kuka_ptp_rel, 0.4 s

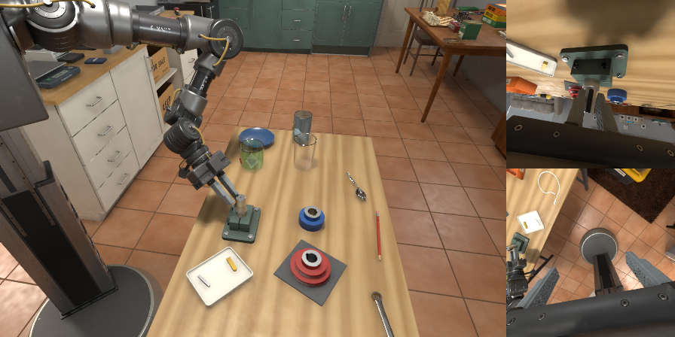R joints 151 -5 -117 105 -38 50 -151, 386 33 473, 0 0 -100, 0 -100 0, 110. L joints 41 78 -118 128 58 -54 67, 367 491 89, 70 26 -67, -35 94 0, 18. Torso joints 869. Camera 876 211 648, -64 44 -62, 57 82 -1

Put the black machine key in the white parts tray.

R: PTP_REL {A1 -0.03, A2 -0.04, A3 -0.04, A4 -0.07, A5 0.00, A6 0.02, A7 -0.05}
L: PTP_REL {A1 0.87, A2 0.38, A3 0.37, A4 -0.54, A5 -2.70, A6 -0.04, A7 2.08}
